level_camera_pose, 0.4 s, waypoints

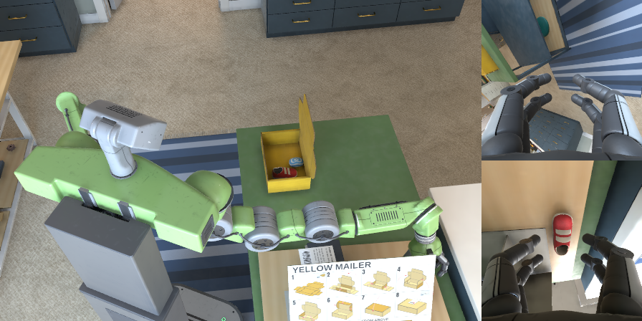R 512 1463 709, 16 95 -27, 99 -14 9, 65, tips 19 -41 147, 18 40 147, -18 40 147, -18 -41 147. L -562 1458 1333, 57 82 7, -80 53 29, 33, tips 18 24 146, 18 -24 147, -18 -24 146, -18 24 146. Base. Camera 2350, -4 78 63, 100 5 0
R628866427516595473599486509065t500500500i500500500m500500500r500500500 L360865583557582507420553529033t500500500i500500500m500500500r500500500 B500500500

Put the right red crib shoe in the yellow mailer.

R628867427516595473599486509065t500501500 L359866583557582507420553529032i500499500 B501500500
